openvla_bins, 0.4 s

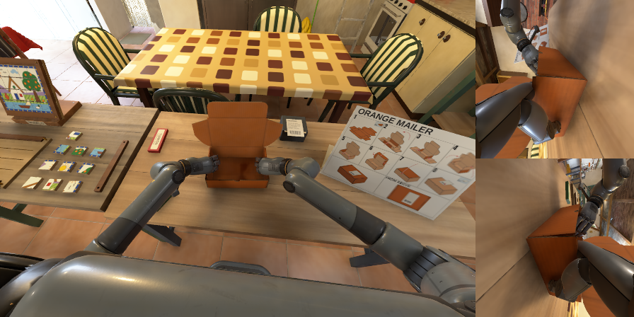R 117 33 769, -1 -11 99, -100 -1 -1, 5, tips 14 35 122, 24 57 122, 6 57 125, -13 57 121. L -121 26 765, 10 -15 98, -99 9 12, 9, tips 14 -36 121, 25 -62 124, 6 -62 123, -14 -62 121. Base. Head 6 54. Camera 668, 0 -59 -81

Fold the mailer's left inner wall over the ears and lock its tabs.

128 128 128 128 128 128 0 128 128 128 128 128 128 128 128 128 128 128 128 129 130 132 128 128 128 0 126 128 128 128 128 128 128 128 128 128 127 129 128 128 128 128 128
